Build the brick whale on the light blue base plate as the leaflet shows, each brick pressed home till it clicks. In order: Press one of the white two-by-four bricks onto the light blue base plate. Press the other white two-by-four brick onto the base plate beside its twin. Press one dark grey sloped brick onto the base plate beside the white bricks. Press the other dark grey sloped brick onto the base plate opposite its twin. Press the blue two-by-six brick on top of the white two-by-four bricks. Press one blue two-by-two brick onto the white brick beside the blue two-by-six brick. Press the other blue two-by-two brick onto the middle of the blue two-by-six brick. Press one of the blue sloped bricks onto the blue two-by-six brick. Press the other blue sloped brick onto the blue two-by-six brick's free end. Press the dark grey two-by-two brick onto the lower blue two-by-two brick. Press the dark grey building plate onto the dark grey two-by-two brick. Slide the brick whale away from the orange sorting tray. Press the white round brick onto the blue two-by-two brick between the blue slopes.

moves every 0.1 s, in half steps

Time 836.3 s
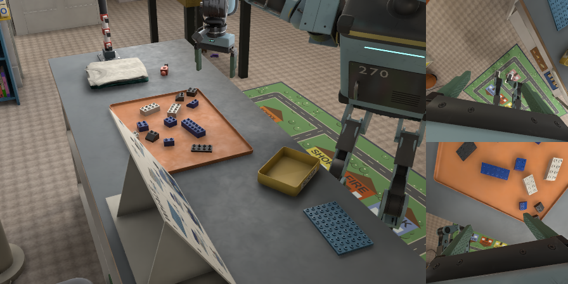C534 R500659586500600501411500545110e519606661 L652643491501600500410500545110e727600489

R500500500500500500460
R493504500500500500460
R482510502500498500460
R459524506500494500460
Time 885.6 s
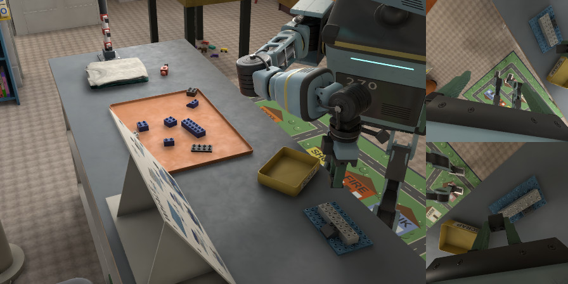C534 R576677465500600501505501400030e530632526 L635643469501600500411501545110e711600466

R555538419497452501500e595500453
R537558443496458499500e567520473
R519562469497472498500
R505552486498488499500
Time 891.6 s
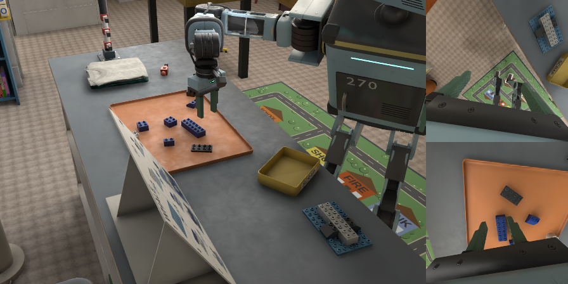C534 R492677553500600500426500433043e495627627 L635643469501600500411500545110e711600466

R432524575500518500500
R452542552500514500500
R474546528502510501500
R489538509
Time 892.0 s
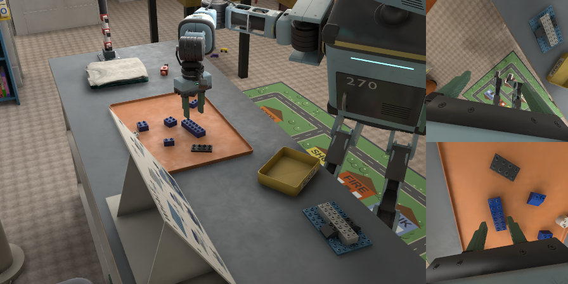C534 R483685563500600500420500440043e499625638 L635643469501600500411500545110e711600466

R499524502
hold
hold
hold
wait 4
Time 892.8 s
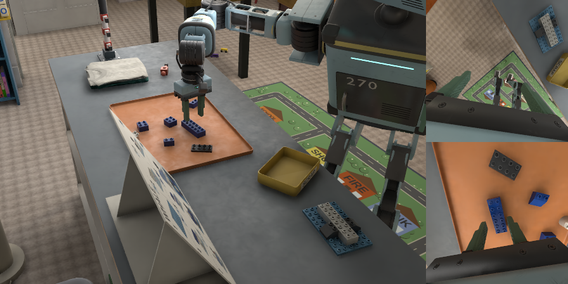C534 R483687563500600500420500440043e499625638 L635643469501600500411500545110e711600466

R498510499
R497522498
R497532498
R497536501
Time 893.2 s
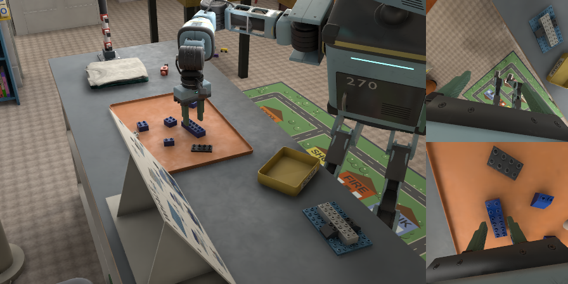C534 R483692562500600500420500440043e499625637 L635643469501600500411500545110e711600466

R497532501
R500526500
R500516500
R500508500
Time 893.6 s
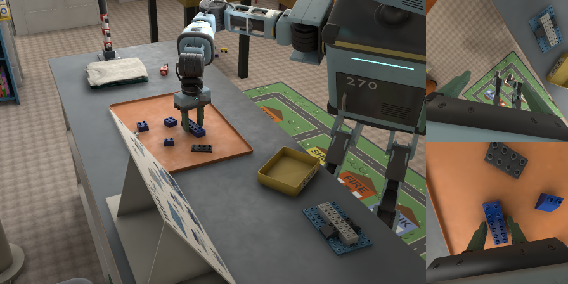C534 R482697562500600500420500440043e499626636 L635643469501600500411500545110e711600466

hold
R500500500
R500500500500500500460
R500500500500500500460
R500500500500500500460
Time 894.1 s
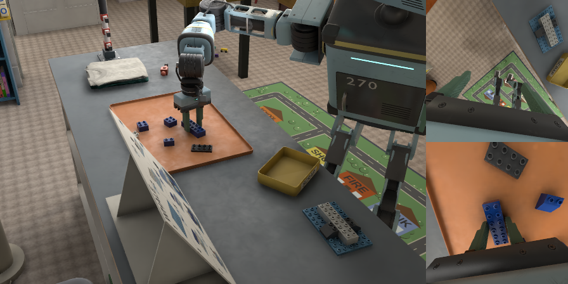C534 R482697562500600500420500440031e499626636 L635643469501600500411500545110e711600466

R500500500500500500469
hold
hold
R500486500e499506504
R501470498
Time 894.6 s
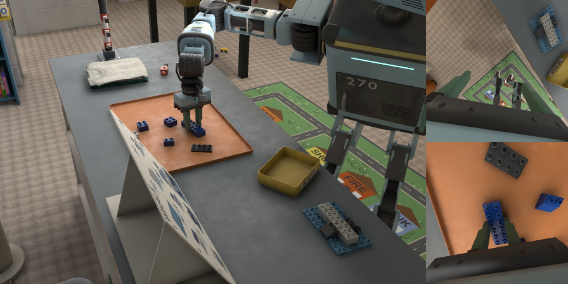C534 R482696562500600500420500440030e499626637 L635643469501600500411500545110e711600466

R505446493
R514428483500502500500
R532424464500504500500
R548434443501504498500
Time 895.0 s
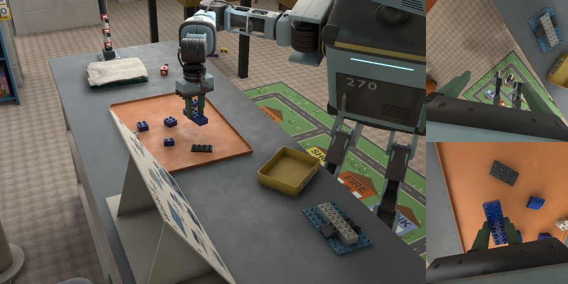C534 R486682558500600500419500442030e498626635 L635643469501600500411500545110e711600466

R562458424501504498500
R574480410500506500500
R578494403500506500500e469510396
R579498402498506499500e477510388
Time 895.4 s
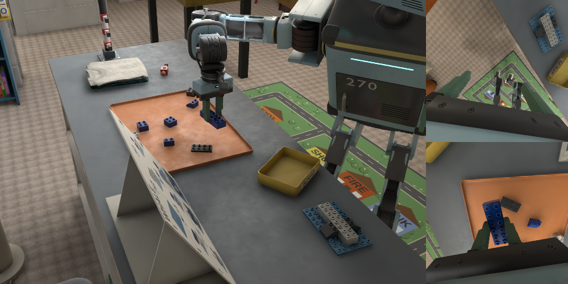C534 R501676540500600500417500445030e491630616 L635643469501600500411500545110e711600466

R578500403498506499500e485512388
R580504404499508497500e493514382
R578500403500508500500
R578498403500506500500
